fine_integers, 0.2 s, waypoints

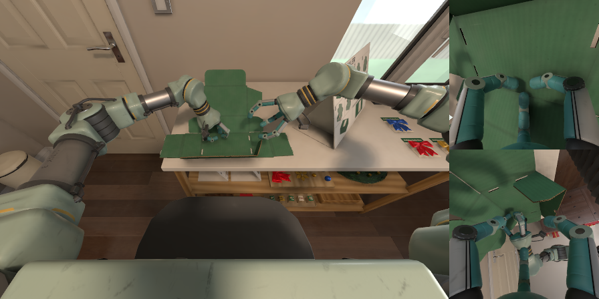R 497 -123 129, 3 72 -70, -67 53 52, 74, tips 0 -45 147, 39 22 146, -39 22 147. L 552 17 12, -1 -40 -92, -48 80 -34, 21, tips 0 19 133, 16 -9 132, -16 -10 133. Base. Head 0 52. Camera 100 -2 493, 62 0 -79, 0 -100 0
49740,-12348,12925,-9291,24764,10330,7385,0,-4502,14661,3885,2245,14631,-3889,2242,14655,55221,1689,1158,7421,-28816,5921,2147,0,1886,13255,1595,-928,13239,-1616,-978,13264,0,0,0,-11,9005

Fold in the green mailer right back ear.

56800,-14847,10917,-6479,24909,7363,7275,0,-4514,14663,3875,2247,14637,-3885,2234,14662,55027,1688,330,7403,-28751,6125,2666,0,2535,13562,1616,-948,13255,-1645,-983,13279,-17,43,1,104,8968
